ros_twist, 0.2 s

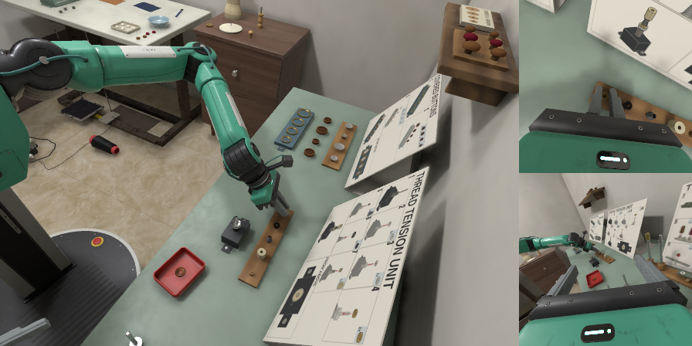R 551 -38 207, 30 95 -7, 94 -30 -17, 110. L 589 514 33, 55 28 -79, 45 -89 0, 14. Camera 795 40 695, -37 59 -72, 79 60 8

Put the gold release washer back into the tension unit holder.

right_twist: {linear: {x: 0.000, y: 0.000, z: 0.000}, angular: {x: 0.00, y: 0.00, z: 0.00}}
right_gripper: {position: 0.110}
left_twist: {linear: {x: 0.000, y: 0.001, z: 0.102}, angular: {x: 0.00, y: 0.01, z: -0.02}}
left_gripper: {position: 0.000}
